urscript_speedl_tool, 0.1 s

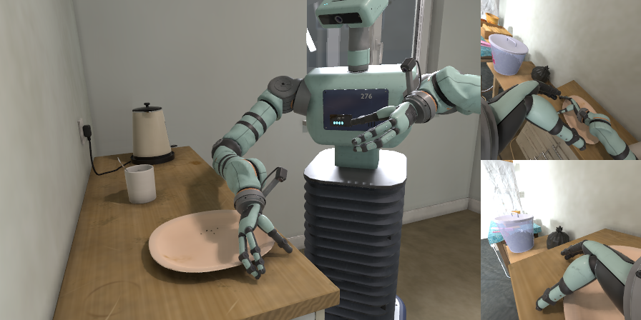R 46 335 548, 54 69 -48, -60 -7 -79, 81, tips 13 -10 103, 18 89 104, 3 90 105. L 222 129 653, -89 32 32, 25 -25 94, 81, tips 13 10 103, 18 -89 104, 3 -89 105. Camera 1204, -1 26 97, 100 5 0

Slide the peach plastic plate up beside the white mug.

speedl(in_tool([-0.060, 0.006, -0.057, 0.00, 0.00, 0.00]), a=5) # right
rq_move(0) # right
set_thumb([0.000, 0.000, 0.000]) # right
set_index([0.000, 0.000, 0.000]) # right
set_middle([0.000, 0.000, 0.000]) # right
speedl(in_tool([0.000, 0.000, 0.000, 0.00, 0.00, 0.00]), a=5) # left
rq_move(0) # left
set_thumb([0.000, 0.000, 0.000]) # left
set_index([0.000, 0.000, 0.000]) # left
set_middle([0.000, 0.000, 0.000]) # left
